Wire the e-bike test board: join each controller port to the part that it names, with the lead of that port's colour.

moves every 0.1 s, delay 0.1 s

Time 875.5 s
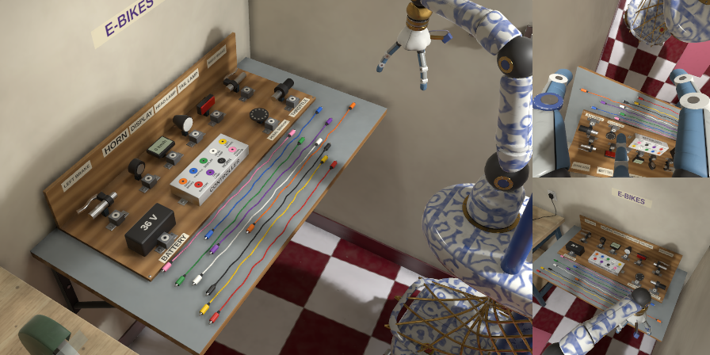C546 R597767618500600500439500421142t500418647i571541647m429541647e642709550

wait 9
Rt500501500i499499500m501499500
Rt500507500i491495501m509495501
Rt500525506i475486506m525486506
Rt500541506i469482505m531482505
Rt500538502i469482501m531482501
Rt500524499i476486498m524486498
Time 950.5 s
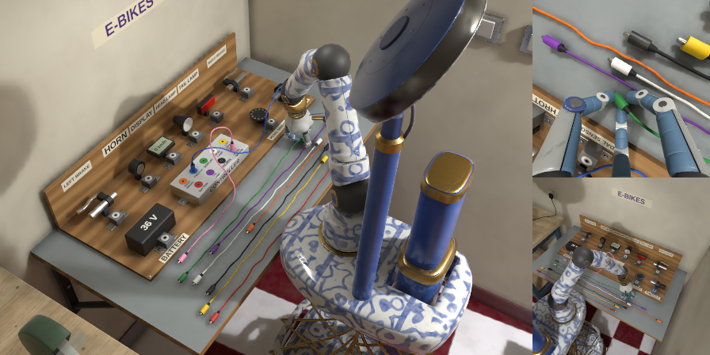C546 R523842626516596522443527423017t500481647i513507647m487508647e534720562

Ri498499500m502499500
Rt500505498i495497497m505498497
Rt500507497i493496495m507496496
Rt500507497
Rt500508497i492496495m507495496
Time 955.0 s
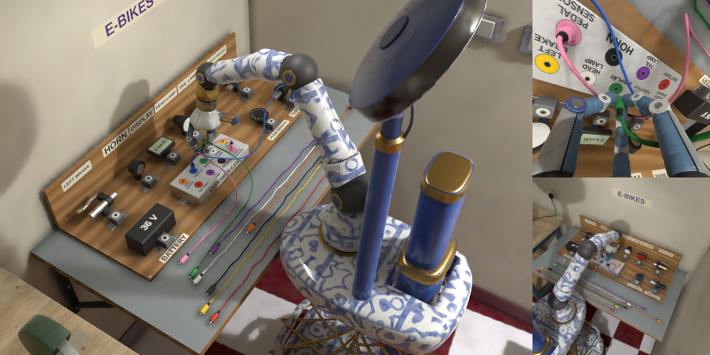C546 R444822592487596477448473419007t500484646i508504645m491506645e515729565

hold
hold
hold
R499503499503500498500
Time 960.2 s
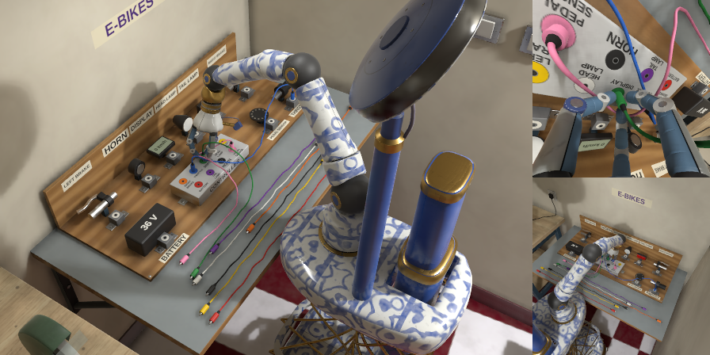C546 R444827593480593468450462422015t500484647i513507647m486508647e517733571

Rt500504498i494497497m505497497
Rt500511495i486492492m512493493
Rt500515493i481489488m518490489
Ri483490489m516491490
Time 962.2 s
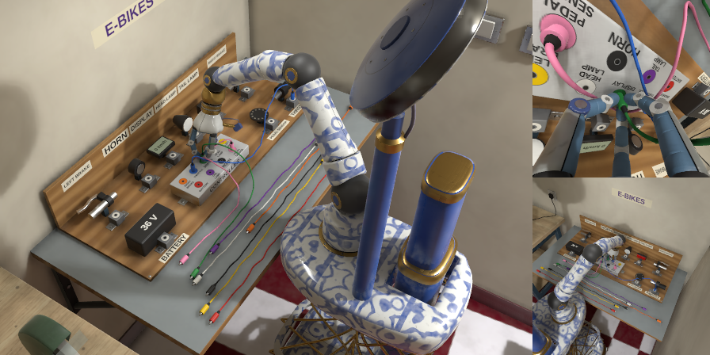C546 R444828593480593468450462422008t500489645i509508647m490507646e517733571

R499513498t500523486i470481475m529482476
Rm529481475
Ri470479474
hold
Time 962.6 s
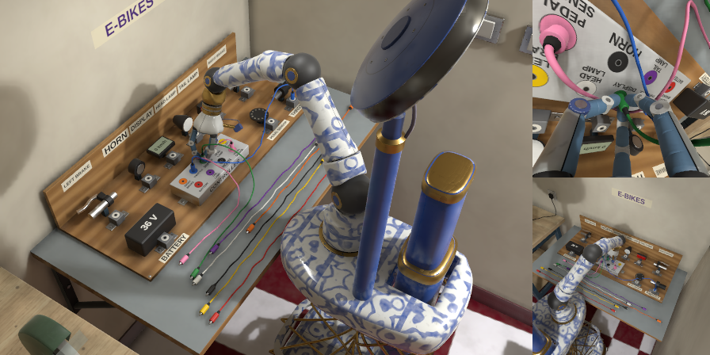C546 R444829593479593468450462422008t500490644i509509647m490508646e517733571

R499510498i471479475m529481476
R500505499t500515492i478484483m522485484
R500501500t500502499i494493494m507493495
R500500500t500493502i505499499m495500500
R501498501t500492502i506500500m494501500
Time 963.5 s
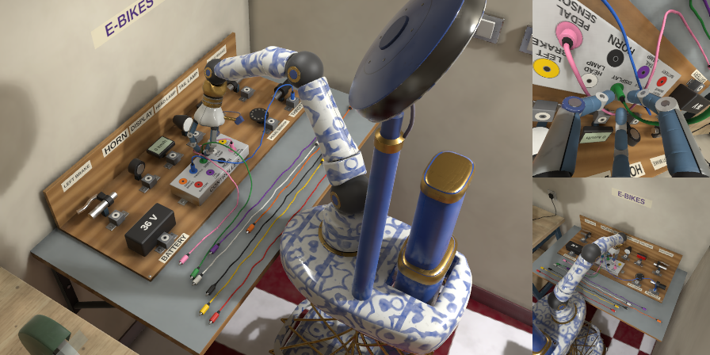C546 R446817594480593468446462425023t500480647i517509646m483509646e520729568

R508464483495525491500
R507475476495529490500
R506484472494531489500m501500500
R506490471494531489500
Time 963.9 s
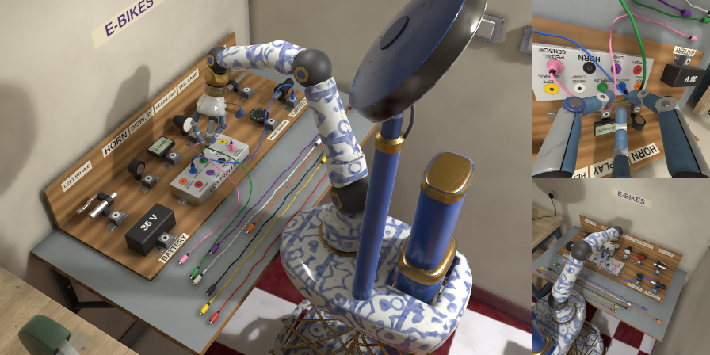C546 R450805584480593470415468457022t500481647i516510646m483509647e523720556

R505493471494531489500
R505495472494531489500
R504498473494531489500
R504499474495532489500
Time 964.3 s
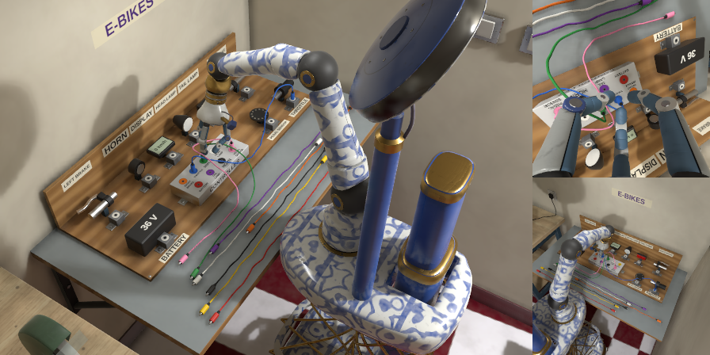C546 R452803572482594470402482503022t500481647i516510646m484509647e526715546

R504499474495532490500
R504500474495532490500
R504501475495532490500
R504502475494532490500
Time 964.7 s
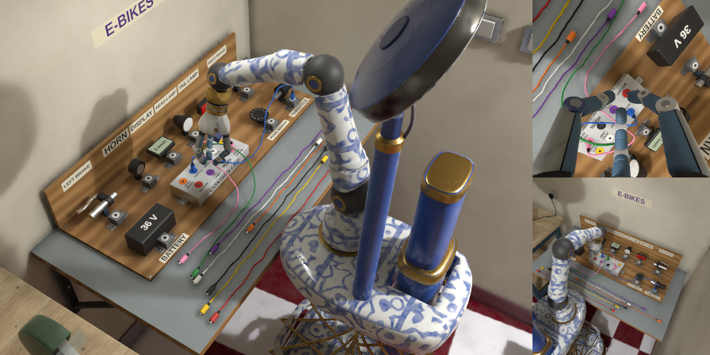C546 R453803561483595473413498549022t500481647i516510646m484509647e528712538

R505503475495531490500
R505504475495532490500
R504505474495532491500
R504505474495532491500
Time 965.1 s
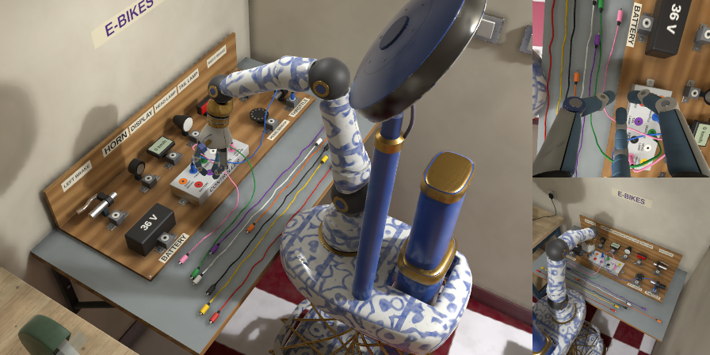C546 R455805550484595474446514583022t500481647i516510646m484509647e531710532

R504506474495532491500
R504508474495532491500
R504510474496532491500
R505512473496532491500
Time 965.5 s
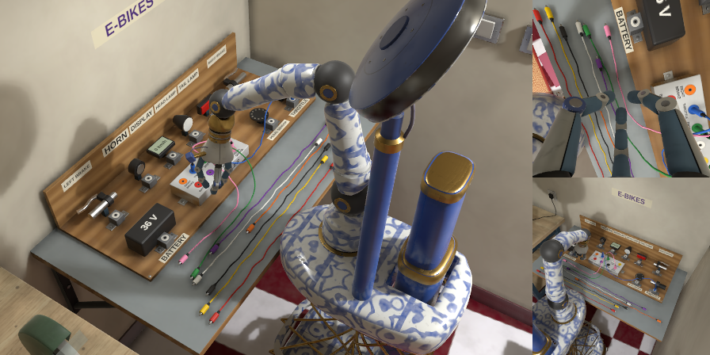C546 R457809538485596475493524597022t500481647i516510646m484509647e533709528

R505515471495533491500
R505519470495532491500
R504526470496528492500
R504532470497523494500
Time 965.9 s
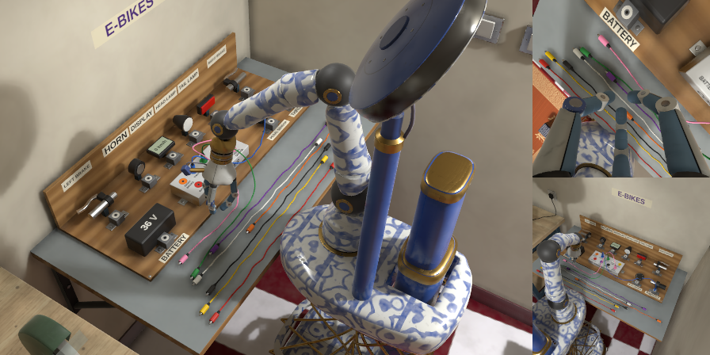C546 R459817526486596476540528587022t500481647i516510646m484509647e532709526

R502533477499514497500
R501528487
R500516495
R500505499
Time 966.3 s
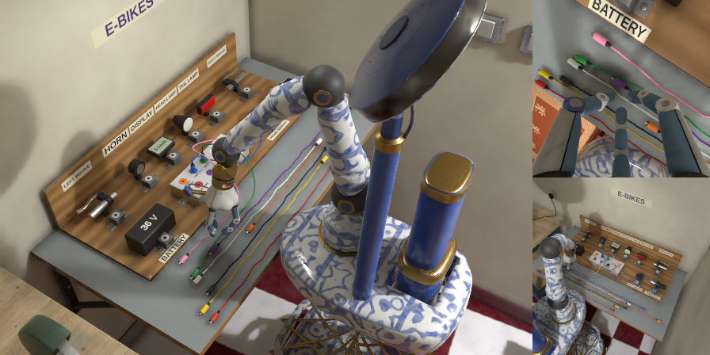C546 R459829519486596477551527582022t500481647i516510646m484509647e526711527

hold
hold
hold
R499506498500501500500
R497514495
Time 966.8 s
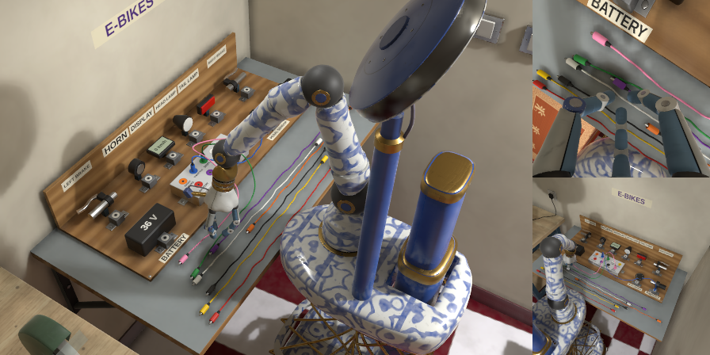C546 R459829519486596477551527582022t500481647i516510646m484509647e525711527

R496519494499501500500
R497520495
R498518497500501500500
R499515499
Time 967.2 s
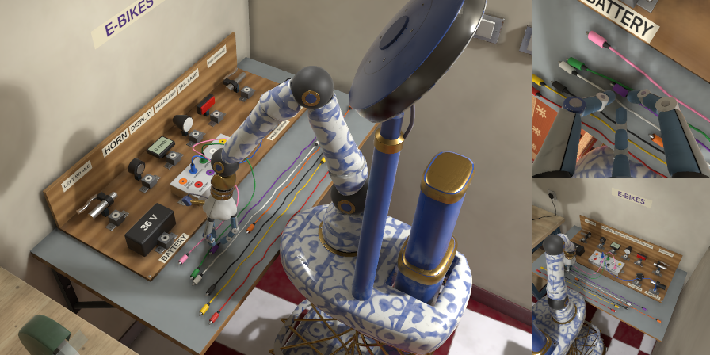C546 R458837517486596476552528581022t500481647i516510646m484509647e518714530

R500511500
R500507500
R499504498
R498503497
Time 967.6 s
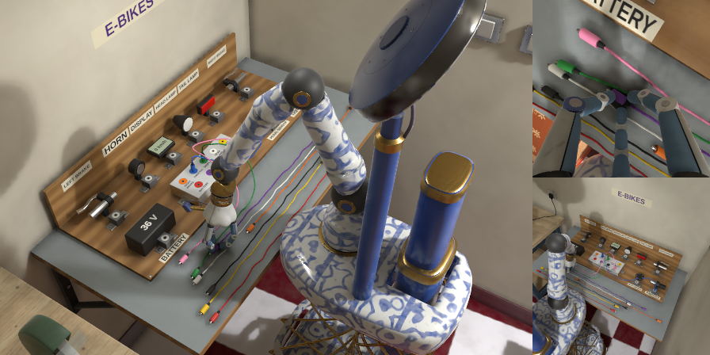C546 R458841516486596477553527580021t500482647i516510646m484509647e515715531

R497503496i500499500
R497504495
hold
Rt500496502
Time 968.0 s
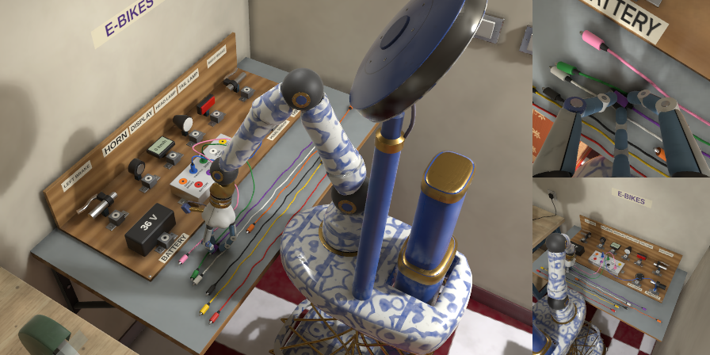C546 R457841515485596477553528580019t500484645i515510646m484509647e515716530

Ri501498501
Rt500495502
hold
Rt500495502i502498501
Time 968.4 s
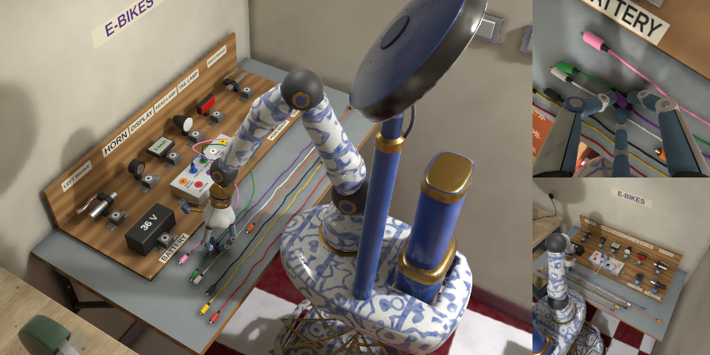C546 R457841515485596477553528580020t500483646i515510646m484509647e515716530

Rt500496502
Rt500497502
Rt500499501i498497501m505497500
R500502499i497497501
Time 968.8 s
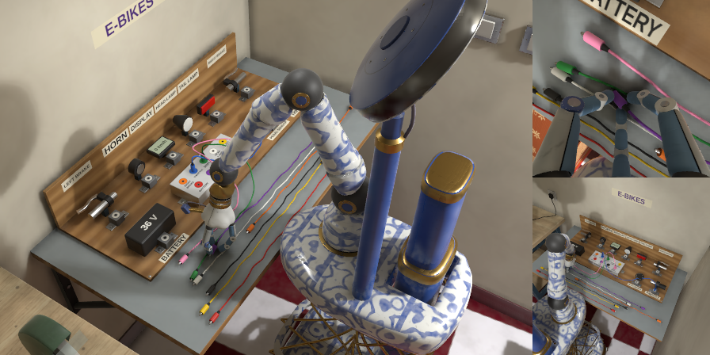C546 R457841515485596477553527580023t500478648i515509646m484509647e515716530

R500502498t500502499i501500501m505497500
Rt500505498i498498499m503498498
Rt500509497i493495497m507496496
Rt500510496i491494495m509495494
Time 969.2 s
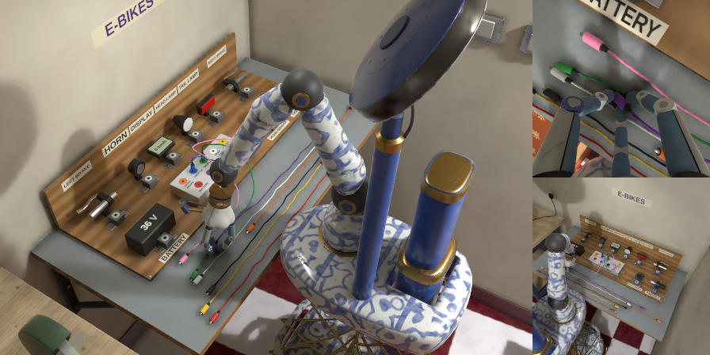C546 R456841515485596477553527580017t500481647i514509646m488507647e515716530

Ri490493495m509495494
R500501499t500507497i490494495m509495495
R500500500t500507497i490494495m509495495
Rt500508497i490494495m509495495
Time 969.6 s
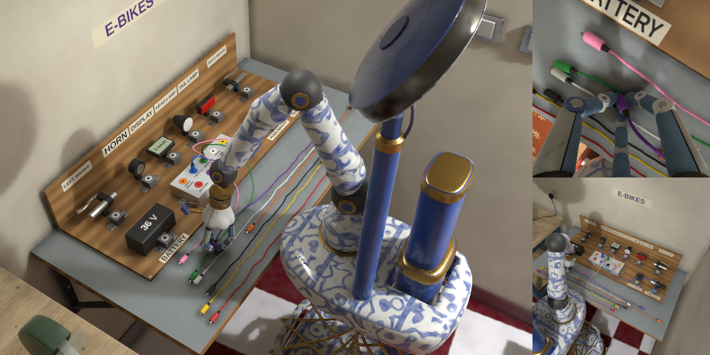C546 R456842515486596477553527580010t500485645i511507645m491505644e514716530

hold
R500499500
hold
R500497500
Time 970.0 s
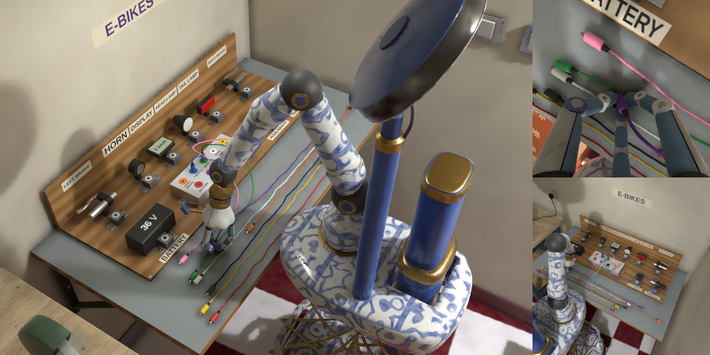C546 R456841515486596477553527580010t500485646i511507645m491505644e515716530

R501495500
R501495500
R500496500
R499497500
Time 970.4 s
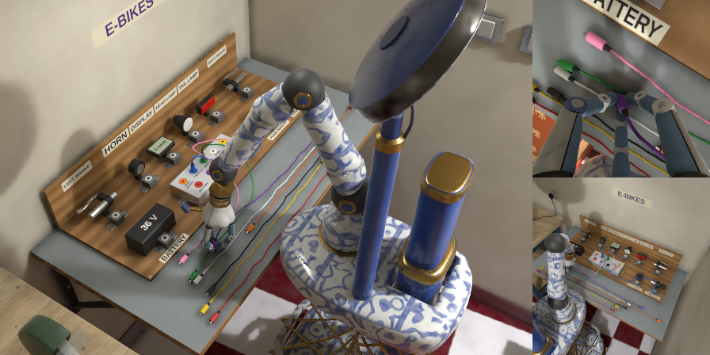C546 R457840515486596477553527580010t500485646i511507645m491505644e516715529

hold
hold
R502486503
R503470506t500512494i484490490m515492491
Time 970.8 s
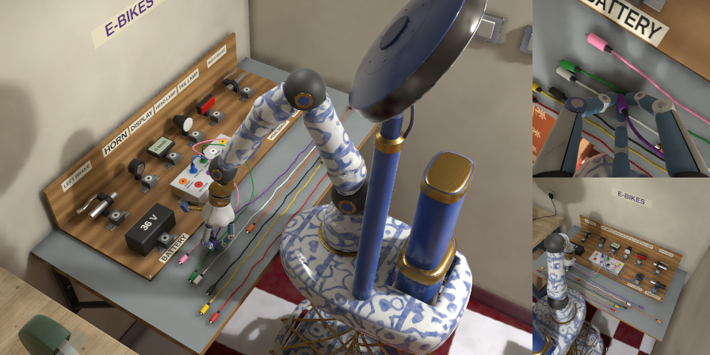C546 R457839515486596477553527580010t500485646i511507645m491505644e518714529

R504458513502500499500t500514493i482489488m517490489
R503452520504499498500t500515492
R502452528508497497500i482489488
R501455534511496495500m517491489
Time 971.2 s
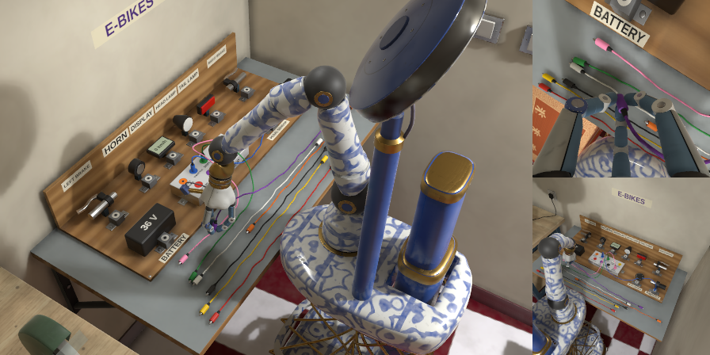C546 R458820522487597481552523582008t500485645i511507645m492504644e532709524

R498461540512496493500
R495467546513495493500
R492475550514494492500
R489483553515495492500
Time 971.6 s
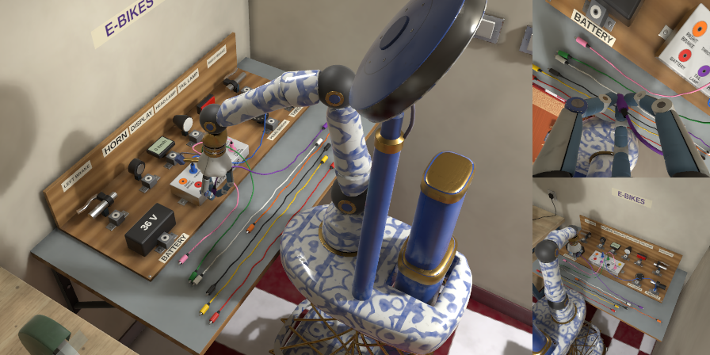C546 R457804540496600497547504588008t500485645i511507645m492504644e532709525

R486492555514495492500
R486498556513495493500
R489504556511496494500
R492509554508497496500
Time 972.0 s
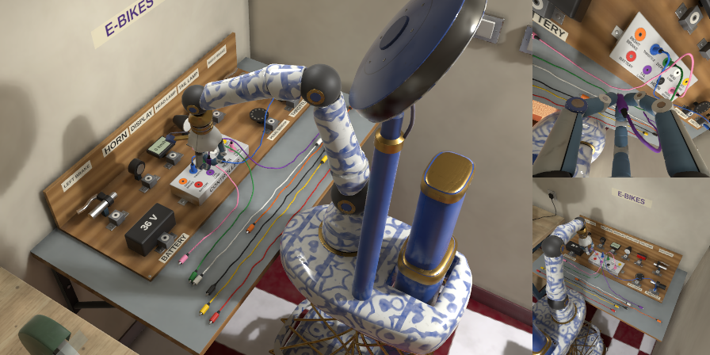C546 R452801564507598516540483590008t500485645i511507645m492504644e521713531

R494514542505498498500
R497516527
R499511514
hold
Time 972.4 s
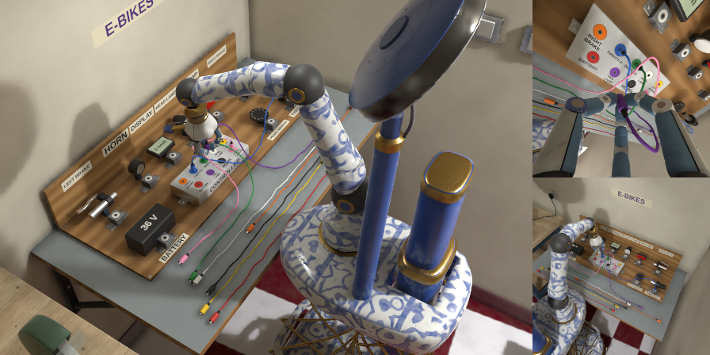C546 R451806579510597521537477590008t500485645i511507645m492504644e515716536

hold
hold
hold
R500508500501500499500
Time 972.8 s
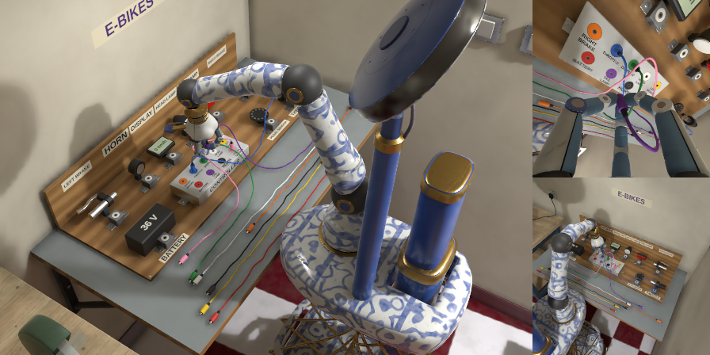C546 R450807580509597522537476590008t500485645i511507645m492504644e515716536

R500517499
R501524499501500498500
R501528500501500498500
R501530500502501498500
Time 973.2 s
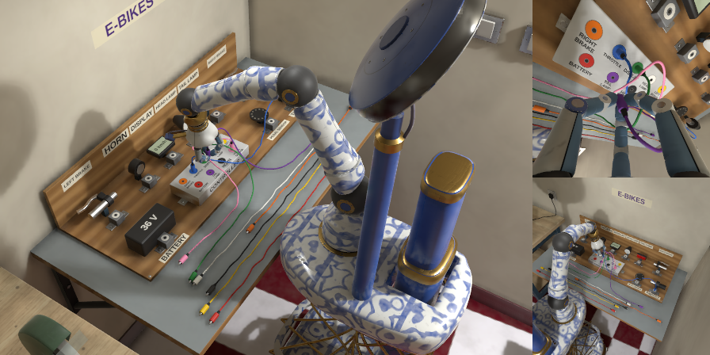C546 R451816580512597523537474589008t500485645i511507645m492504644e511719537

R500529500502501498500e486509506
R500522499501500498500
R500514500
R500508500
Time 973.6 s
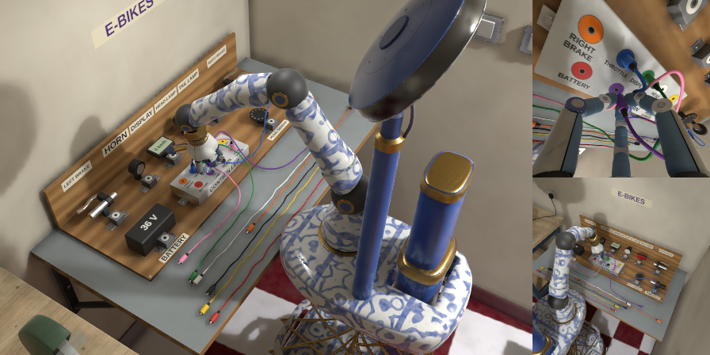C546 R451826580515596525537471589008t500485645i511507645m492504644e506722539

R501506500
R500506500
R500506500
hold
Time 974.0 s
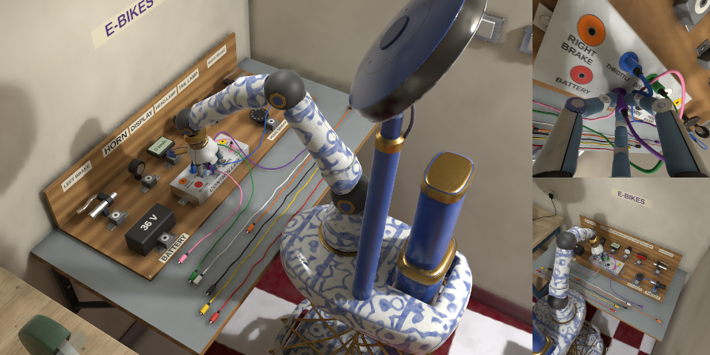C546 R451829579514596525537471589008t500486645i511507645m492504644e505723539

hold
hold
hold
R500507501t500520489i475484481m524486482
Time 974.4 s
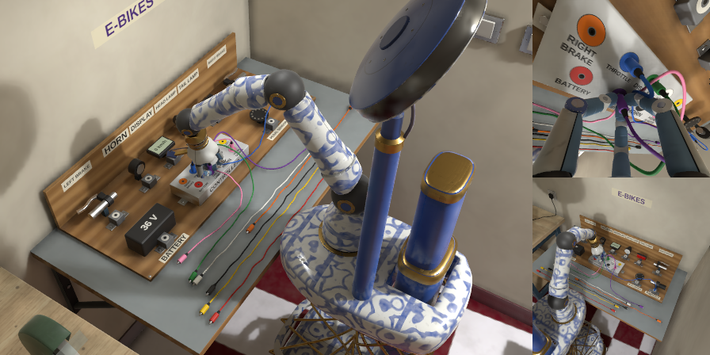C546 R451829579514596525537471589008t500486645i511507645m492505644e505723539

R501512501t500521487i473484479m525485480
R501514501t500521487
R501517502i474482479m526485479
R501517503
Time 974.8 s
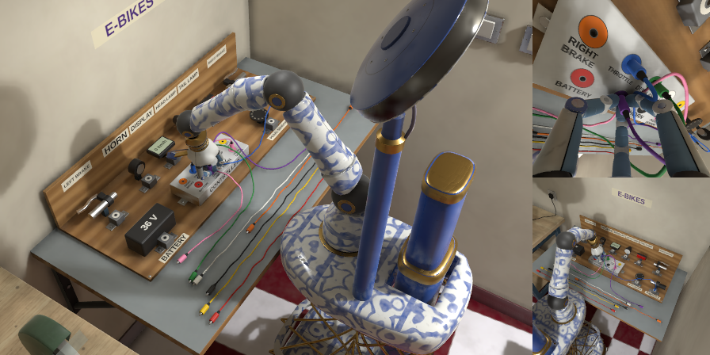C546 R451830579513596525537472589007t500490642i509510645m492506644e504723539

hold
Rt500516492
hold
R501513504i474481479m525483479
